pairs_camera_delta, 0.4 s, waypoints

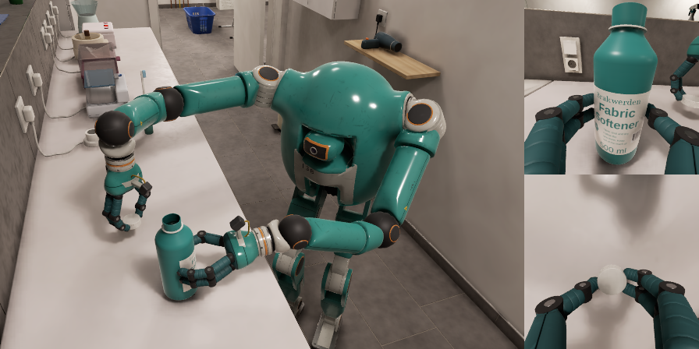R -307 102 942, -4 83 55, -53 45 -72, 29, tips 0 -24 145, 12 24 146, -12 21 146. L -153 177 797, -95 24 -21, -31 -54 78, 63, tips 0 52 145, 12 -28 147, -12 -28 147. Camera 686, 4 -83 -56

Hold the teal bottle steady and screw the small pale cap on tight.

R: position x=+55 y=-52 z=-60 rotation rx=+0.7 ry=-5.2 rz=-3.7 grip=-15 thumb thumb_x=+0 thumb_y=+29 thumb_z=-13 index index_x=+0 index_y=-25 index_z=-10 middle middle_x=+0 middle_y=-22 middle_z=-8 | L: position x=+25 y=-22 z=+25 rotation rx=-0.1 ry=+1.1 rz=+1.2 grip=-15 thumb thumb_x=+0 thumb_y=-37 thumb_z=-6 index index_x=+0 index_y=+29 index_z=-10 middle middle_x=+0 middle_y=+29 middle_z=-10
